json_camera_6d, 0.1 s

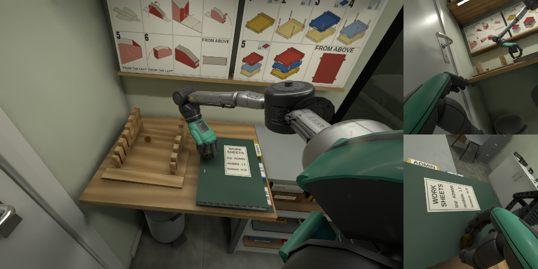R 14 66 679, -6 77 64, 70 49 -52, 31, tips 15 23 124, 24 69 125, 6 69 125, -10 40 66, -21 39 59. L -298 470 312, 24 -3 97, 14 99 -1, 96, tips 15 12 123, 21 -106 124, 4 -106 125, -13 -107 122, -28 -104 102. Base. Head -38 36. Camera 1354, 5 -76 -64
{"right": {"position": [0.014, 0.066, 0.679], "rotation": [0.711, -0.413, 0.569, 0.700, 0.490, -0.519], "gripper": 0.031, "thumb": [0.015, 0.023, 0.124], "index": [0.024, 0.069, 0.125], "middle": [0.006, 0.069, 0.125], "ring": [-0.010, 0.040, 0.066], "little": [-0.021, 0.039, 0.059]}, "left": {"position": [-0.298, 0.470, 0.312], "rotation": [0.961, -0.140, -0.240, 0.143, 0.990, -0.005], "gripper": 0.096, "thumb": [0.015, 0.012, 0.123], "index": [0.021, -0.106, 0.124], "middle": [0.004, -0.106, 0.125], "ring": [-0.013, -0.107, 0.122], "little": [-0.028, -0.104, 0.102]}, "base": [0.000, 0.000, 0.000], "head": [-0.660, 0.636]}

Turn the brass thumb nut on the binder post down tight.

{"right": {"position": [0.016, 0.066, 0.680], "rotation": [0.275, -0.606, 0.746, 0.960, 0.216, -0.178], "gripper": 0.031, "thumb": [0.016, 0.023, 0.124], "index": [0.024, 0.069, 0.125], "middle": [0.006, 0.070, 0.125], "ring": [-0.010, 0.041, 0.066], "little": [-0.021, 0.039, 0.059]}, "left": {"position": [-0.297, 0.470, 0.311], "rotation": [0.961, -0.139, -0.240, 0.142, 0.990, -0.005], "gripper": 0.096, "thumb": [0.015, 0.012, 0.123], "index": [0.021, -0.106, 0.124], "middle": [0.004, -0.106, 0.125], "ring": [-0.013, -0.107, 0.122], "little": [-0.028, -0.104, 0.102]}, "base": [0.000, 0.000, 0.000], "head": [-0.659, 0.636]}
